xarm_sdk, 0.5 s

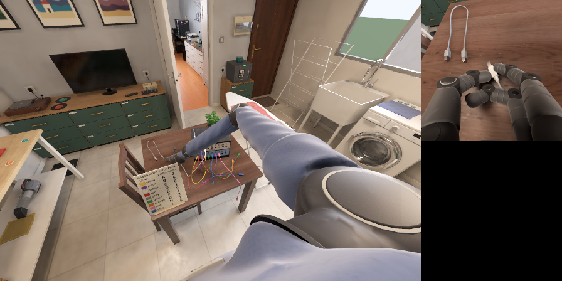R 970 -217 775, 72 4 -70, -13 -97 -20, 0, tips 0 -12 166, 15 12 176, -15 -25 119. Base. Camera 128 -51 1738, 61 -39 -69, -54 -84 0
arm.set_servo_cartesian([969.9, -217.0, 774.5, -164.2, -43.6, -18.8])
arm.set_gripper_position(0)
arm.move_thumb(0.0, -12.0, 166.1)
arm.move_index(15.2, 12.4, 176.5)
arm.move_middle(-15.2, -25.2, 118.8)
base.move(0.0, 0.0, 0.0)

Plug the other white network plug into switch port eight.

arm.set_servo_cartesian([967.0, -218.6, 787.0, -164.2, -43.6, -18.9])
arm.move_thumb(0.0, -2.1, 160.1)
arm.move_index(15.2, -2.6, 170.0)
arm.move_middle(-15.2, -25.3, 118.6)
base.move(0.0, 0.1, 0.0)
